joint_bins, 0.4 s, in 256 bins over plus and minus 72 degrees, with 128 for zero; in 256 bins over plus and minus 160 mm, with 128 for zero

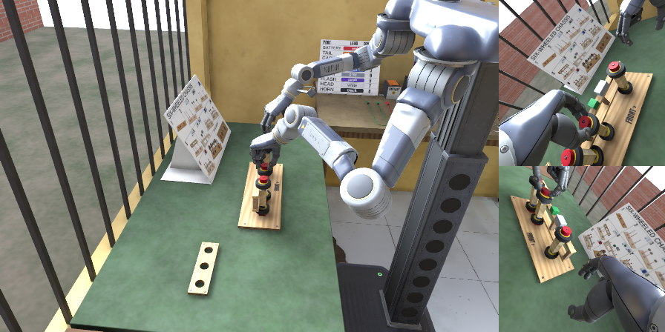R joints 83 61 -106 103 65 -46 -12, 442 -251 123, 0 0 -100, 82 58 0, 60, tips 15 9 124, 24 84 125, 6 84 126, -10 41 66, -21 39 59. L joints 44 48 -92 104 31 -64 29, 464 47 150, 2 0 -100, -84 54 -2, 19, tips 15 -30 124, 24 -65 125, 6 -64 125, -10 -40 60, -21 -39 54. Torso joints 680. Base. Camera 423 1048 776, 8 -84 -53, -99 -10 1

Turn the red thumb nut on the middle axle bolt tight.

128 128 128 128 128 128 128 161 128 128 128 128 128 128 128 128 128 128 128 128 128 128 128 125 148 129 105 207 141 30 12 128 128 128 128 128 128 128 128 128 128 127 126 128 127 126 128 128 128 128
